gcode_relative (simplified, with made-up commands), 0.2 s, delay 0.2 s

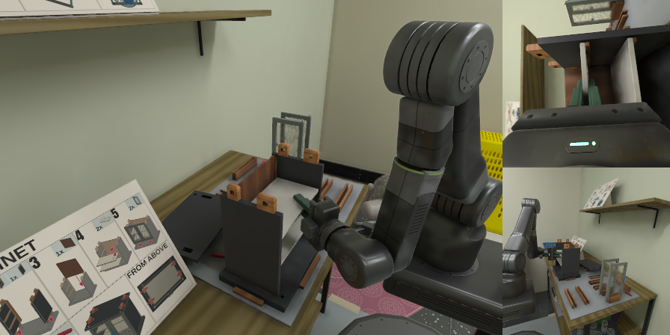R 396 172 186, 82 -57 0, 0 0 -100, 8. Base. Camera 179 752 614, 46 -75 -48, -86 -51 -2

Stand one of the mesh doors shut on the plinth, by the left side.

G91 G1 X-1.1 Y0.5 Z-0.6 A0.0 B0.0 C0.0 S22.3
